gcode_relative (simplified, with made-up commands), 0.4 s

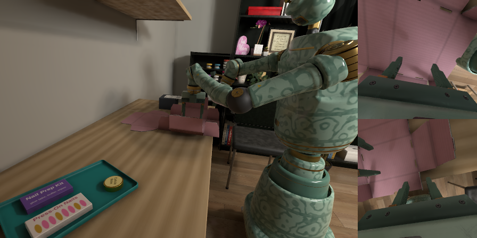R 459 -102 865, 37 0 -93, 0 -100 0, 45. L 562 32 820, -1 0 -100, -100 -5 1, 76. Base. Camera 465 902 1109, 18 -93 -34, -98 -20 5

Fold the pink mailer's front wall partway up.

T2 G91 G1 X-0.6 Y-3.3 Z-49.0 A-0.1 B0.0 C-2.3 S75.6
